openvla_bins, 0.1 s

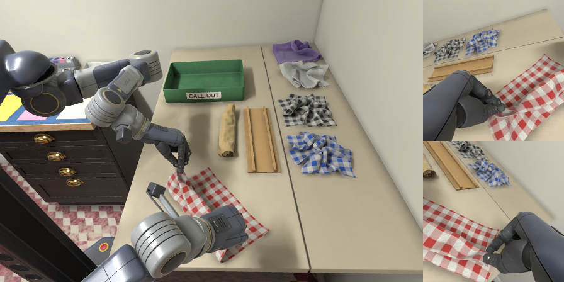R 25 203 585, 4 57 82, 85 -45 27, 0, tips 16 38 126, 16 52 126, 6 45 63, -10 43 55, -22 42 51. L -88 70 697, 21 85 48, -93 32 -18, 0, tips 17 -53 123, 25 -50 126, 4 -55 125, -10 -43 55, -22 -42 50. Base. Camera 641, -7 -72 -70

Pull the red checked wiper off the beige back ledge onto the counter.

132 129 131 127 127 131 0 128 128 128 128 128 128 128 128 128 128 128 128 128 128 128 133 129 133 127 123 127 1 128 128 128 128 128 128 128 128 128 128 128 128 128 128 128 128 128 128
